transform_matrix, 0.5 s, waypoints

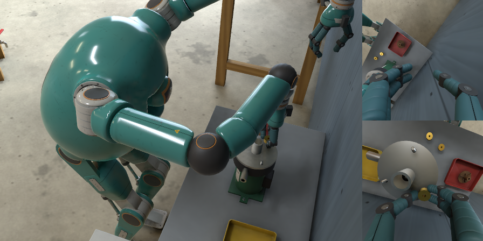R 504 -30 186, 1 -1 -100, -34 94 -1, 18, tips 0 -17 145, 12 17 146, -12 18 146. L 601 205 371, 2 2 -100, 84 54 2, 42, tips 0 30 145, 12 -29 147, -12 -29 147. Base. Camera 521 -858 1098, -22 65 -73, 94 34 1
right matrix: -0.940 -0.342 0.014 0.504 -0.342 0.940 -0.009 -0.030 -0.010 -0.013 -1.000 0.186; gripper: 0.018; thumb: 0.000 -0.017 0.145; index: 0.012 0.017 0.146; middle: -0.012 0.018 0.146
left matrix: -0.543 0.839 0.017 0.601 0.840 0.543 0.018 0.205 0.006 0.024 -1.000 0.371; gripper: 0.042; thumb: 0.000 0.030 0.145; index: 0.012 -0.029 0.147; middle: -0.012 -0.029 0.147
base: 0.000 0.000 0.000

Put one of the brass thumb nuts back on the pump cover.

right matrix: -0.505 -0.863 0.012 0.502 -0.863 0.505 -0.004 -0.030 -0.003 -0.012 -1.000 0.190; gripper: 0.032; thumb: 0.000 -0.024 0.145; index: 0.012 0.024 0.146; middle: -0.012 0.025 0.146
left matrix: -0.543 0.839 0.016 0.601 0.840 0.543 0.018 0.205 0.006 0.024 -1.000 0.371; index: 0.012 -0.029 0.146; middle: -0.012 -0.030 0.146
